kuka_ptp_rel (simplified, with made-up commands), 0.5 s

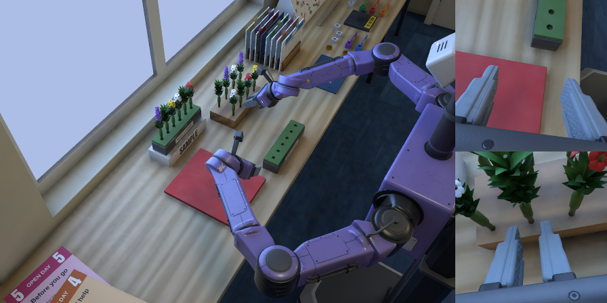R joints 90 35 80 87 33 63 49, 698 -143 90, 71 4 -71, 5 -100 0, 22. L joints 97 63 80 102 110 69 -78, 516 158 147, 5 -69 -72, -100 -7 0, 68. Torso joints 687. Base. Camera 75 909 1225, 37 -54 -76, -82 -57 1

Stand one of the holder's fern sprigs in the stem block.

R: PTP_REL {A1 -1.48, A2 -3.25, A3 0.54, A4 -7.12, A5 2.95, A6 -3.71, A7 -3.04}
L: PTP_REL {A1 0.06, A2 0.11, A3 0.00, A4 0.19, A5 -0.05, A6 -0.04, A7 0.10}
